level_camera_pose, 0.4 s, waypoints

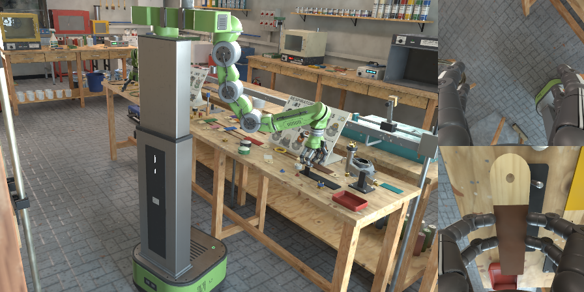R 462 677 1538, 1 100 0, 81 0 59, 37, tips 18 -26 131, 18 27 130, -18 27 131, -18 -26 130. L -506 546 2267, -17 95 26, 97 21 -11, 126, tips 18 74 147, 18 -74 147, -18 -74 147, -18 74 147. Base. Camera 1574, 2 37 93, 100 -5 0
R616669634501600500581500559037t500500500i500500500m500500500r500500500 L373637817483595526597521489126t500500500i500500500m500500500r500500500 B500500500

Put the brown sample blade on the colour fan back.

R625672638501600499581500558023t500512494i500482492m500482492r500517493 L374637817483595526597521489126
